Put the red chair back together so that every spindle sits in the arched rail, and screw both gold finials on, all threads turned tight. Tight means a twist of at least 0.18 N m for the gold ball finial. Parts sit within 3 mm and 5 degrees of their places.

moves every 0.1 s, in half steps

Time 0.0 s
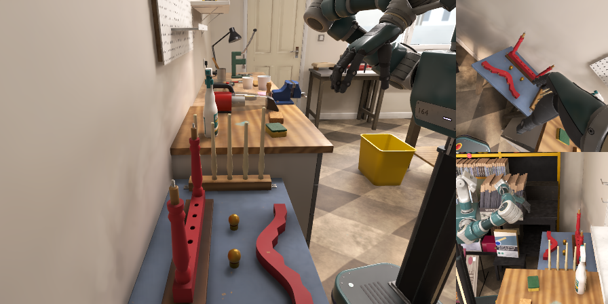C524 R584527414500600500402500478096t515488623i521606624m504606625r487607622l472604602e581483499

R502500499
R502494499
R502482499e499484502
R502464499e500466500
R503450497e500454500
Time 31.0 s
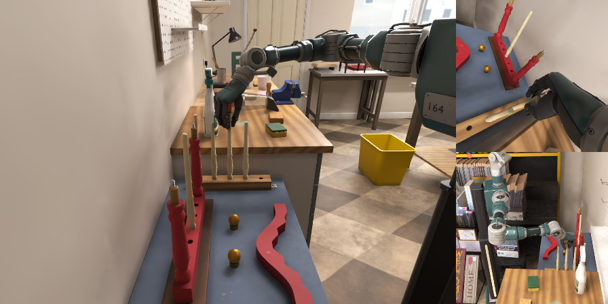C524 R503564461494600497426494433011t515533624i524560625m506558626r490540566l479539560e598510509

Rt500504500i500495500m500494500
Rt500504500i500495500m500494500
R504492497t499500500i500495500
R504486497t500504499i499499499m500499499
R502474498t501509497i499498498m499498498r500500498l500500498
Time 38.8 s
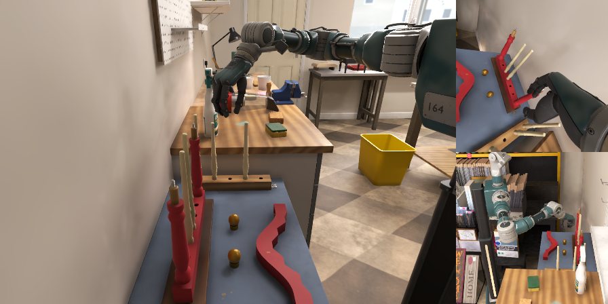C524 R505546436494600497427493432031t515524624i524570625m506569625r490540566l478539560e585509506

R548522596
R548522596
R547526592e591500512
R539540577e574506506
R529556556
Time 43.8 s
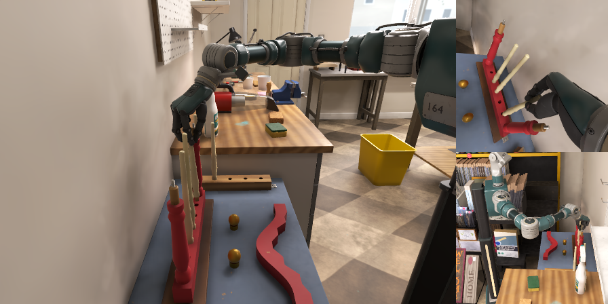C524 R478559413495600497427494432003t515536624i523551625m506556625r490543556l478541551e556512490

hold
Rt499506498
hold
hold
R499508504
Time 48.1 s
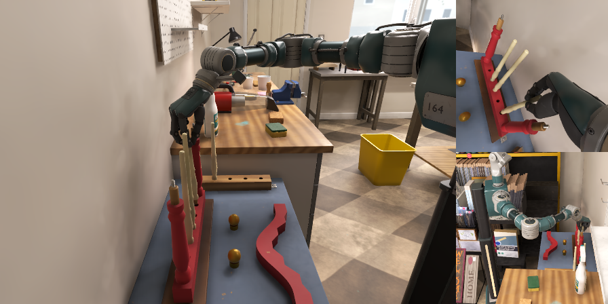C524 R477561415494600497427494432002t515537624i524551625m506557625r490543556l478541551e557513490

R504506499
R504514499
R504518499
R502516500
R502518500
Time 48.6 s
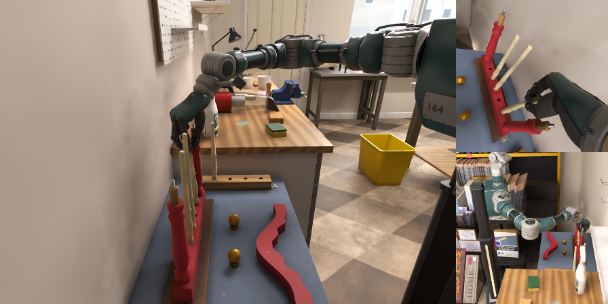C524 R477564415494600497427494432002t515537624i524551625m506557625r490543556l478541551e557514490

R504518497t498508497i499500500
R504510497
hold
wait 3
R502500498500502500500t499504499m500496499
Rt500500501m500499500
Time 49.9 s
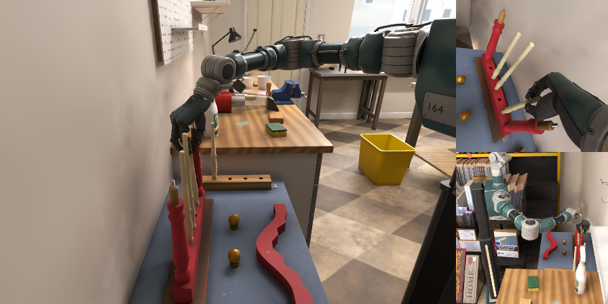C524 R477566415494600497427494432011t515533624i523555625m506561625r490543556l478541551e557515490

R502464498t500490500i500515500m500510500r501497504l501497503
R504438497t500493500r500498506l501498505
R507420503r500499504l501499503e503474506
R520426525
R535446553r500500502l500500502
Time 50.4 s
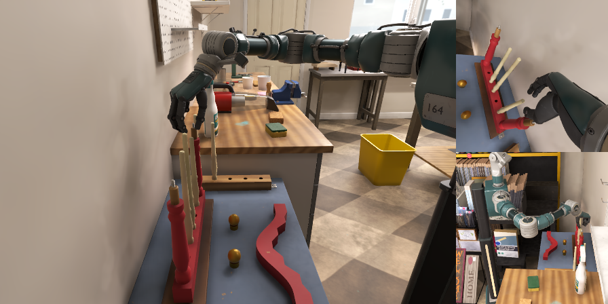C524 R479550418494600497427494432030t515524624i523569625m506570625r490540562l479539556e558510491

R545474578r500500502
R547490590r500500502
R534500596r500500502l501500502
R512502597r500500502
R485506596
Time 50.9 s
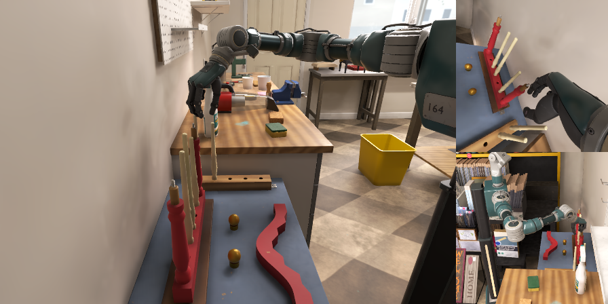C524 R486549442494600497427494432031t515524624i523569625m506570625r490540566l479539559e575510502

R464506593
R453512587
R453522574
R469542549
R487558522
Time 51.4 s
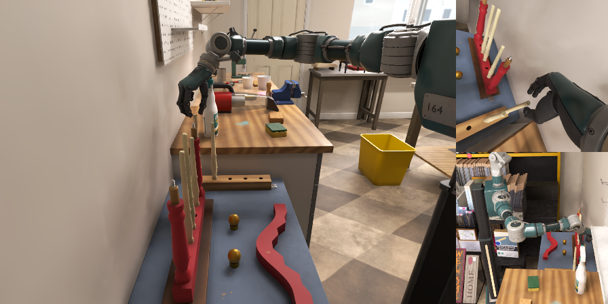C524 R475556461494600497427494431031t515524624i523569625m506570625r490540566l479539559e573511501

R501562504
R504550499
R504528499
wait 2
R504498497
hold
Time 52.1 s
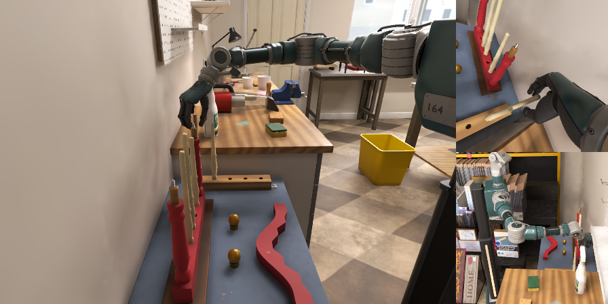C524 R475564461494600497427494432031t515524624i523569625m506570625r490540566l479539559e573513501

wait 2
Rt500499500i500501500
R502498498500502500500t500504500i500497500m500496500
R503498495
R503498493500502500500m500496500
Rt500503500i500497500m500496500
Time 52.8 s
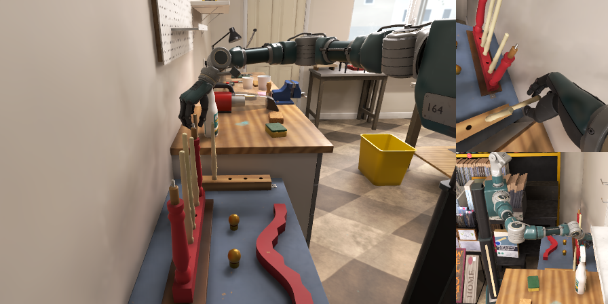C524 R475564461494600497426494433023t515528624i523567625m506565625r490540566l479539559e573513501

Rt500503500i500497500m500496500
Ri500497500m500496500
R504498497t500503500i500497500m500496500
Rt500503500i500497500m500496500
Rt500503500i500497500m500496500
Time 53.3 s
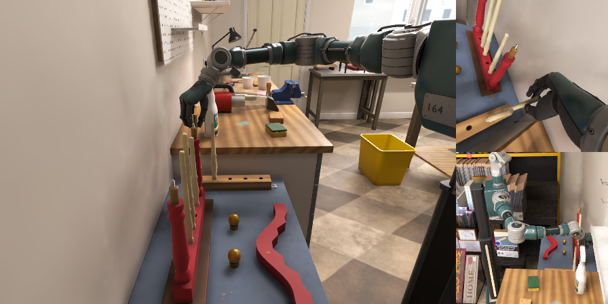C524 R475564460494600497426494433013t515532624i523562625m506559625r490540566l479539559e573513501

Rt500503500i500497500m500496500
R504492497t500503500i500496500m500495500
R504486497t500503500m500495500
R502472498t500503500i500496500m500495500e498490502
R504460497t500499500i500501500m500500499
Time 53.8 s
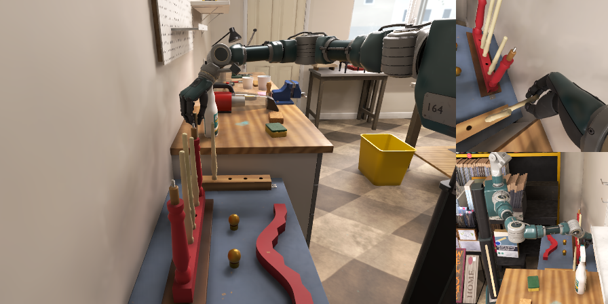C524 R475561460494600497426494433005t515535624i524557625m506553626r490540566l479539559e574512501

R509440491t500504499i500499500m500499499r500500499
R519434477t501509497i499497498m500498498r500500497l500500498
R539450453t501510497i499495498m500496498
R560478430t501509497i499494498m499496498r500500497l501500497
R567492414t501504499i499495499m500499500r500500497
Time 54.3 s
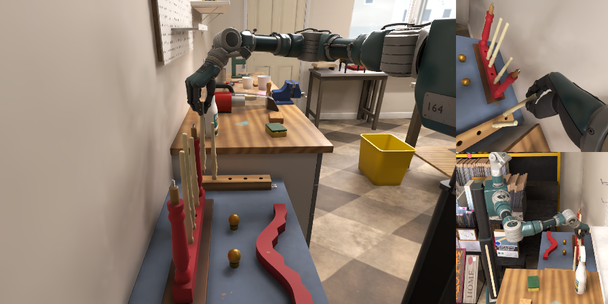C524 R484550450494600498426494433001t515538623i524558625m506550623r490540563l479539557e577510503

R562496407t501505499i499494499r500500497l501501498
R547500401t501506498i499493498r500500497l500500498
R532500396t501508498m500499500l500500498
R515498390498498500500r500501497l500500498
R500498389t501505499l500501498e436498468
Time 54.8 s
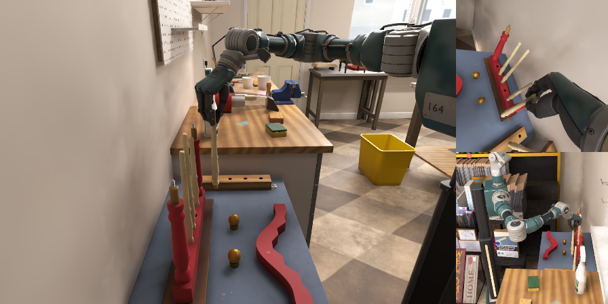C524 R493550424494600497427494432001t515538624i524558626m506550624r490541558l479540553e573510501

R491500392e427496459
R484500397r500501499l500501499e426496455
R471502418t502506498m500501500l500501499
R454502439500498500500
R443506463
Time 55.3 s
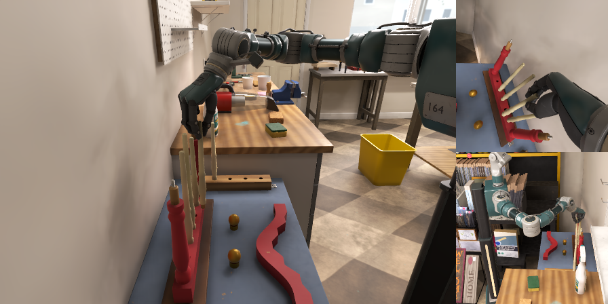C524 R484551403495600497427494432002t515537624i524558625m506550624r490542557l478541552e555510489

R442506479
R464504492t502507498m500499501r499501499
R489500498t502506498m500500501
hold
hold
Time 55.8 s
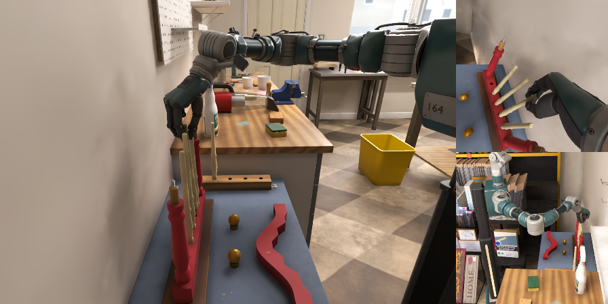C524 R478552401495600497427494432002t515537624i524558625m506550625r490542556l478541551e550511484

hold
hold
hold
R507502495
R511504490
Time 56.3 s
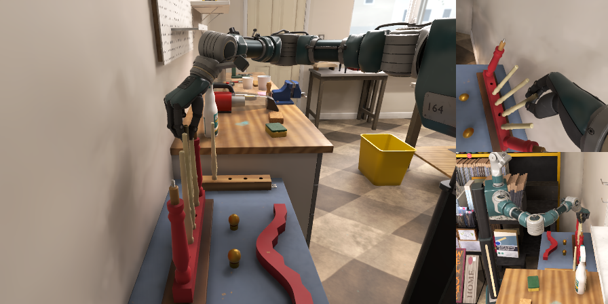C524 R478552401495600497427494432002t515537624i524558625m506550625r490542556l478541551e550511484

R511504492
hold
hold
hold
hold
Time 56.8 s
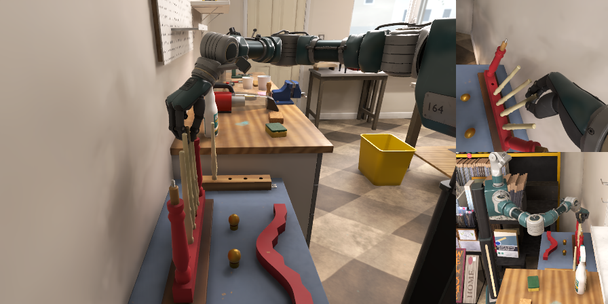C524 R479553401495600497427494432002t515537624i524558625m506550625r490542556l478541551e550511484

R502506498
R504512497
R504514497
R504512499
R504514499
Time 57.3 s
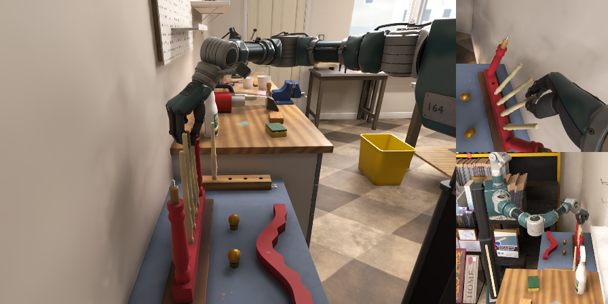C524 R479555400495600497427494432002t515537624i524558625m506550625r490542556l478541551e550512484

R504514499
R502514498
R502514498
hold
Rt503505499
R504504499502500500500t503506499i498493498
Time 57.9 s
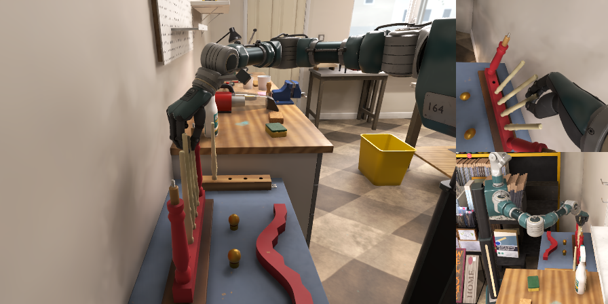C524 R479558400494600497427493432001t515538624i524558625m506550625r490542556l478541551e550513484

Rt503508498i498492497m500499500
Rt503509497m500499499
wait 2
R504502499500502500500t501504499i499496499
Rt500500501i500499500m500500501
R504502499500502500500t500499500i500501500m500501500
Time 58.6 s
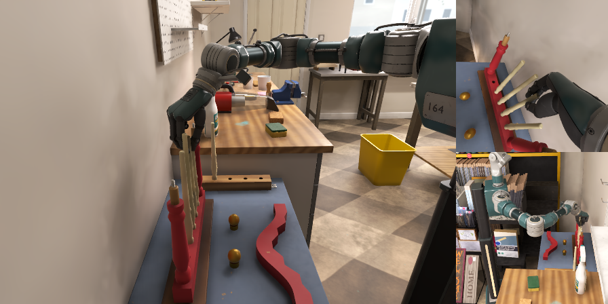C524 R479559400494600497427494432003t515536625i524558626m506550624r490542556l478541551e550513484

Rt500499500i500502500m500502500
R502496498t500498499m500503500
R502490498500498500500t500497500i500502500m500504501
R504476497t500492500i500508500m500513501r500499502l500499502
R504462497t500489500i500510499m500516500r500498506l501497503
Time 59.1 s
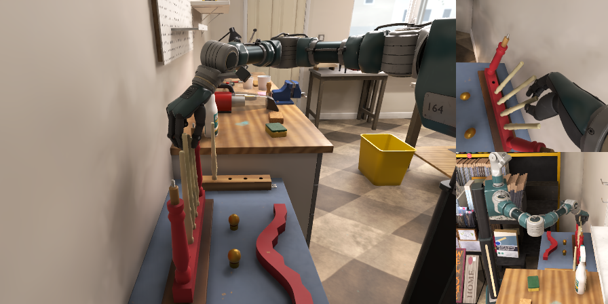C524 R479556400494600497427494432017t515530624i524565626m506560625r490542558l478541553e550513484

R504434497t500492500i500507500m500513500l501498505
R505416505
R518432536r500500502
R531466568r500500502l500500502
R539496593r500500502
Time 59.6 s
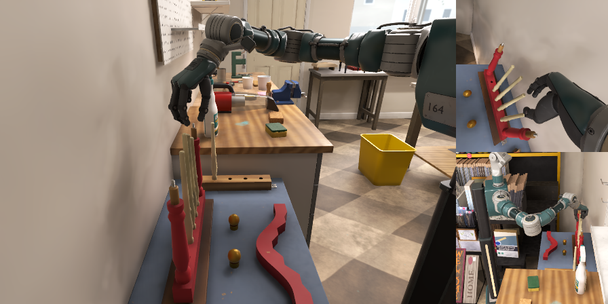C524 R483543410494600497427494432031t515524624i524570626m506570625r490540564l478539558e554509488

R540508599r500500502l500500502
R538516599r500500502
R532522598
R522524600l501500501
R514526601
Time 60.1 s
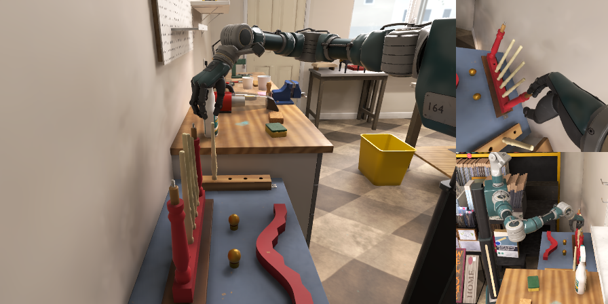C524 R490548436494600497427494432031t515524624i524570626m506570625r490540566l479539560e574510501

R506530602
R502534601
R501542593
R501548579
R502562548502502500500
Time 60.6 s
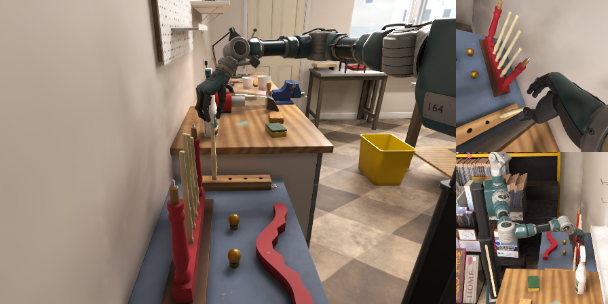C524 R489558460494600497427493432031t515524624i524570626m506570625r490540566l479539560e585509506

R501570520
R502566502
R504552497
R504528497
hold
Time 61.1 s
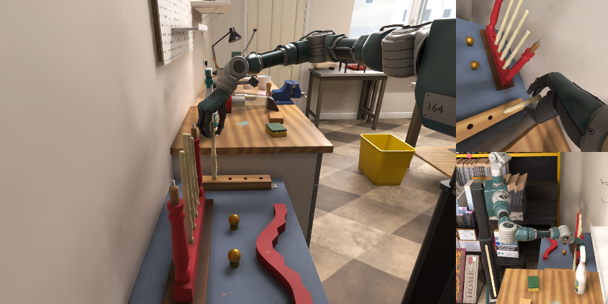C524 R489572461494600497427494432031t515524624i524570626m506570625r490540566l479539560e585510506

hold
R504498497
hold
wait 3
R502498498t500503500i500495499m500497500
R500498498t500505500i500494499m500496500
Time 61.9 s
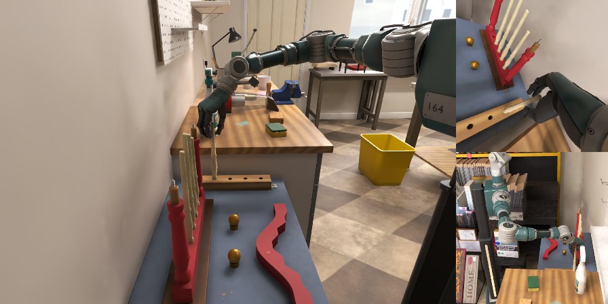C524 R489572461494600497427494432027t515526624i524567625m506568625r490540566l479539560e585510506

R499498496i500495500m500496500
Rt500504500i500496500m500496500
R501496496t500504500i500496500m500496500
Ri500495500m500496500
Rt500504500i500496500m500496500
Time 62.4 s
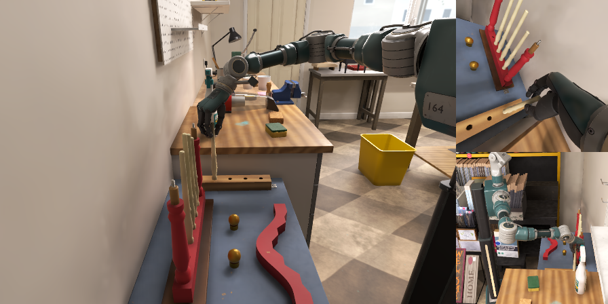C524 R489571461494600497427494432014t515532624i524560625m506562625r490540566l479539560e585510505

Rt500504500i500495500m500496500
Rt500504500i500495500m500495500
Rt500504500i499495500m500495500
R504494497t499500500i499495500m500495500
R504486497t500503499i499499499m500499499
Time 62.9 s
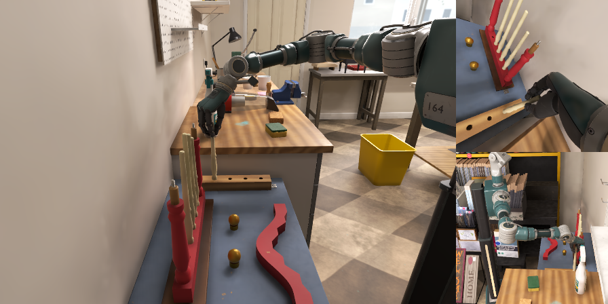C524 R489571460494600497427494432006t515534625i524554626m506556626r490540566l479539560e585510505

R502470498t501508497i499498498m500499498r500500498l500501498
R503454495t501513496i499497498m500497498r500500497l501500497
R511438482t501511497m500496498r500500497l501500497
R522434462t501509497m500495498r500500497l501500497
R534452432i499495498r500500497
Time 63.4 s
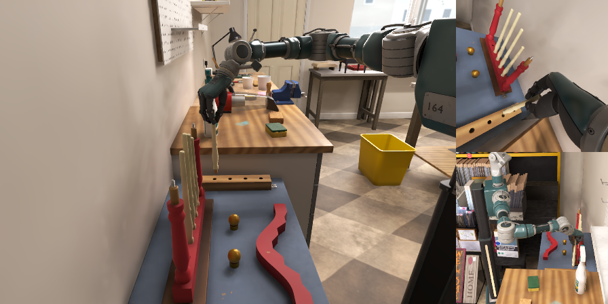C524 R492558456494600498427494432004t516537624i524555625m507557625r490540562l479539556e586509506

R544480406t500508497r500500497l500500498
R543498390r500500497l500500498
R534500385
R522500383i499496499r500501497l500501498
R510500383
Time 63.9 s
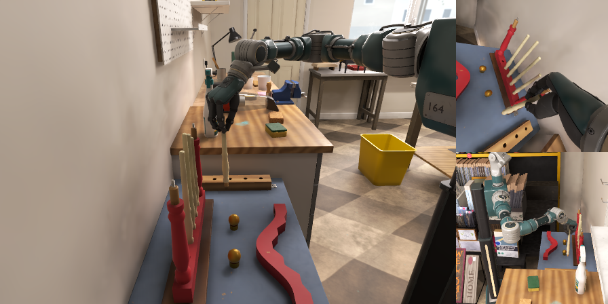C524 R500557428494600498427495432004t515537624i524554625m507557625r490541558l479540552e580511504

R501500382
R499498381498498500500r500501499l500501499e418514456
R499498381e417510449
R499498383
R499500383r500501499l500501499
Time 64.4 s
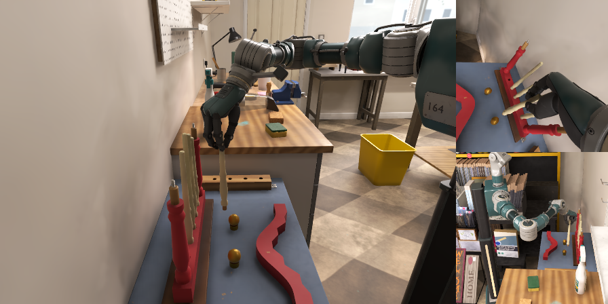C524 R499557398495600497427494432004t515537624i524554625m507557625r490542557l478541551e559515492

R497498383
R497498383
R496498385500500502500e429506414
R484500397
R468502416
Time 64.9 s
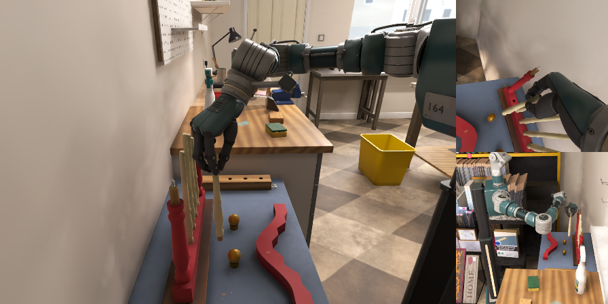C524 R497557372494600497427494432004t515537624i524554625m507557625r490543556l478542550e539518470

R449504445
R437504472
R431504487
R436506492
R461504494
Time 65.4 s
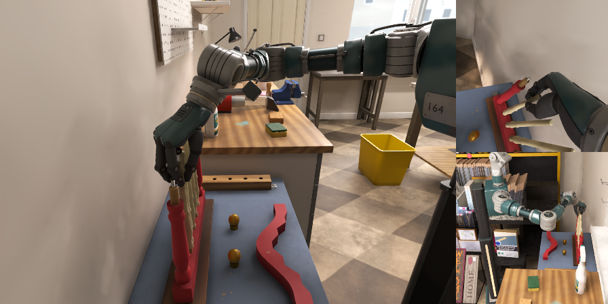C524 R479559364495600497427494432004t515537624i524554625m507557625r490543556l478542550e533519458

R488500498
hold
R504498499500500502500
hold
hold
